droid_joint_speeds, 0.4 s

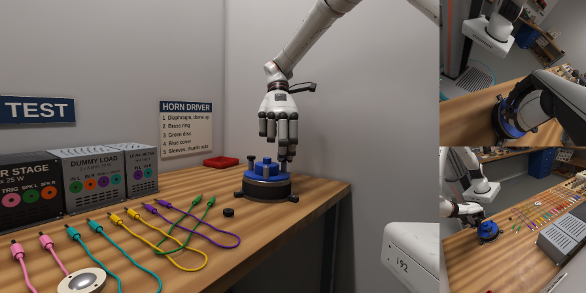R joints 71 35 81 -25 121 162, 260 -451 916, 1 0 -100, 13 99 0, 17, tips 22 46 176, 34 85 178, 9 85 178, -14 58 84, -30 58 75. Torso joints 465. Base. Camera 422 260 1038, 4 -99 -14, -100 -4 0

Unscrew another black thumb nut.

[-0.45, -0.05, 0.08, -1.05, 0.09, -1.55, 0.99, 0.001, 0.012, -0.003, -0.001, -0.006, -0.001, -0.002, -0.004, -0.001, -0.002, 0.006, -0.009, -0.002, 0.002, -0.007, 0.000, 0.000, 0.000, 0.000]
